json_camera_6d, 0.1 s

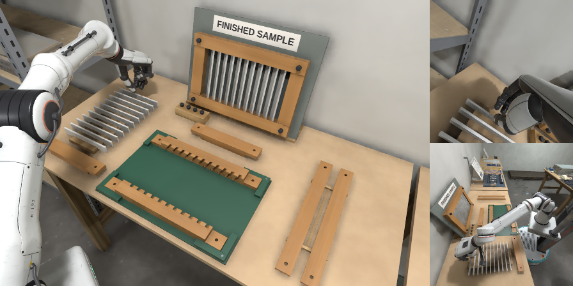R -309 -224 1151, 0 70 71, 49 -62 61, 8, tips 22 52 176, 34 81 178, 9 81 178, -14 57 94, -30 55 84. Base. Camera 736, 0 -70 -71
{"arm": {"position": [-0.309, -0.224, 1.151], "rotation": [-0.870, -0.349, 0.348, 0.493, -0.619, 0.612], "gripper": 0.008, "thumb": [0.022, 0.052, 0.176], "index": [0.034, 0.081, 0.178], "middle": [0.009, 0.081, 0.178], "ring": [-0.014, 0.057, 0.094], "little": [-0.030, 0.055, 0.084]}, "base": [0.000, 0.000, 0.000]}

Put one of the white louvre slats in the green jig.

{"arm": {"position": [-0.309, -0.222, 1.154], "rotation": [-0.870, -0.349, 0.348, 0.493, -0.619, 0.612], "gripper": 0.008, "thumb": [0.022, 0.052, 0.176], "index": [0.034, 0.081, 0.178], "middle": [0.009, 0.082, 0.178], "ring": [-0.014, 0.057, 0.094], "little": [-0.029, 0.056, 0.084]}, "base": [0.000, 0.000, 0.000]}
